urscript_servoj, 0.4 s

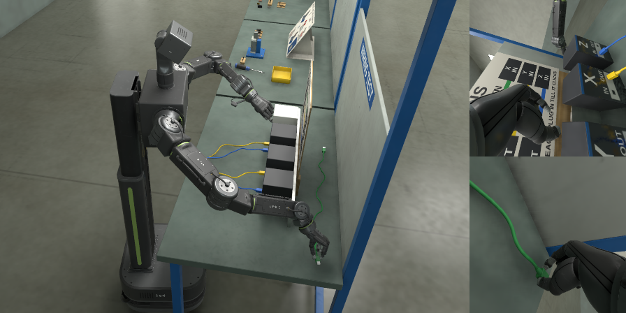R joints 63 47 -79 57 35 -48 32, 645 -479 42, -5 -45 -89, 99 -13 1, 4, tips 13 27 104, 16 50 106, 5 38 53, -8 34 48, -18 34 43. L joints 68 63 -72 135 40 -46 13, 491 117 251, 59 0 -81, -39 87 -29, 17, tips 13 -18 104, 13 -60 105, 5 -36 62, -8 -34 55, -18 -33 50. Torso joints 740. Base. Camera 246 -1500 1329, 5 78 -62, 100 -2 5
servoj([1.0964, 0.8254, -1.3816, 0.9953, 0.6061, -0.8373, 0.5628]) # right
rq_move(242) # right
set_thumb([0.013, 0.027, 0.104]) # right
set_index([0.016, 0.050, 0.106]) # right
set_middle([0.005, 0.038, 0.053]) # right
set_ring([-0.008, 0.034, 0.048]) # right
set_little([-0.018, 0.034, 0.043]) # right
servoj([1.1926, 1.0978, -1.2553, 2.3493, 0.7000, -0.8096, 0.2242]) # left
rq_move(201) # left
set_thumb([0.013, -0.018, 0.104]) # left
set_index([0.013, -0.060, 0.105]) # left
set_middle([0.005, -0.036, 0.062]) # left
set_ring([-0.008, -0.034, 0.055]) # left
set_little([-0.018, -0.033, 0.050]) # left
set_torso([0.740])
set_base([0.000, 0.000, 0.0000])

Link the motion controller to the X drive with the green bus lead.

servoj([1.1474, 1.1799, -1.3836, 1.5813, 0.5494, -1.0075, 0.6425]) # right
rq_move(255) # right
set_thumb([0.018, 0.045, 0.097]) # right
set_index([0.016, 0.032, 0.098]) # right
set_ring([-0.009, 0.035, 0.047]) # right
set_little([-0.018, 0.035, 0.042]) # right
rq_move(200) # left
set_index([0.012, -0.060, 0.105]) # left
set_ring([-0.008, -0.034, 0.056]) # left
set_little([-0.018, -0.033, 0.049]) # left
set_base([0.000, 0.000, 0.0003])
